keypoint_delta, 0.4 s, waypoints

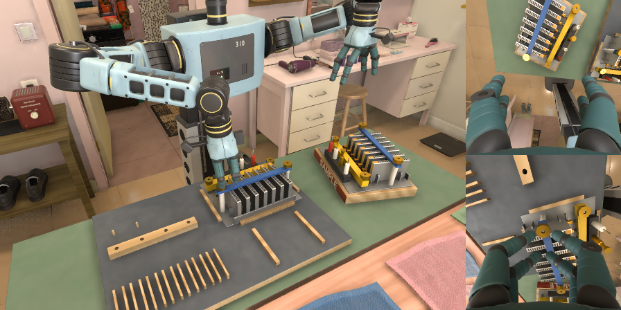R -29 476 608, 9 100 1, -21 0 98, 24, tips 18 -19 131, 19 21 131, -19 11 128, -19 -10 128. L 341 314 875, 0 100 0, -85 0 -53, 112, tips 19 66 131, 19 -66 131, -19 -66 131, -19 66 131. Base. Camera 607, -2 56 83, 100 3 0

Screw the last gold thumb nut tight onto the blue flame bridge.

R502419500507500465492501535t501481500i500518500m500526502r500474502 L501500500500501499500501499 B500500500
